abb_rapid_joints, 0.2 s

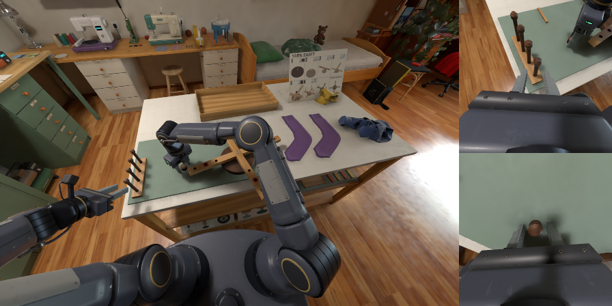R joints -27 71 35 63 131 -75 17, 464 178 24, 0 0 -100, 77 -64 0, 46. L joints 10 -11 -45 132 50 39 61, 325 376 112, 71 -25 -66, -33 -94 0, 34. Torso joints 426. Base. Camera 47 -4 633, 62 -5 -78, -8 -100 0
T_ROB_R: MoveAbsJ [-26.8,71.4,34.6,62.6,130.7,-75.0,17.2], vmax, fine, tool0;
T_ROB_R: g_MoveTo 45.7;
T_ROB_L: MoveAbsJ [10.2,-10.8,-45.0,132.1,49.5,39.3,60.9], vmax, fine, tool0;
T_ROB_L: g_MoveTo 33.7;
Set_torso [425.6];
Set_base [0.0,0.0,0.0];

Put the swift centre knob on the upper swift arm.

T_ROB_R: MoveAbsJ [-26.8,71.3,34.7,62.5,130.8,-75.2,17.1], vmax, fine, tool0;
T_ROB_R: g_MoveTo 5.8;
Set_base [0.0,-0.1,0.0];
